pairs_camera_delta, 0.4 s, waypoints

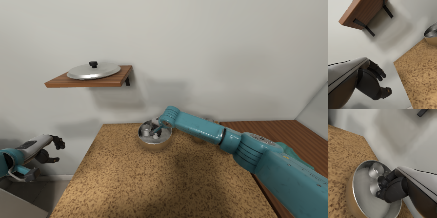R -33 137 636, 1 80 59, -45 -53 72, 0, tips 15 40 124, 21 54 125, 5 56 125. L -406 168 441, -5 60 79, 17 79 -59, 31, tips 15 -24 124, 21 -70 126, 4 -70 125. Base. Head -3 35. Camera 1325, 0 -82 -58

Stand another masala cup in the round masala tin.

R: position x=+0 y=+10 z=+7 rotation rx=+0.1 ry=+0.0 rz=+0.0 grip=+1 thumb thumb_x=+1 thumb_y=+12 thumb_z=-4 index index_x=+0 index_y=-7 index_z=-3 middle middle_x=+0 middle_y=-4 middle_z=-1 | L: position x=+0 y=+0 z=+0 rotation rx=+0.3 ry=+0.0 rz=+0.0 grip=-1 index index_x=+0 index_y=+1 index_z=+0 middle middle_x=+0 middle_y=+1 middle_z=+0 | base forward=+0 left=+0 turn_left=+0.0 | head pan=+1.0 tilt=-0.8
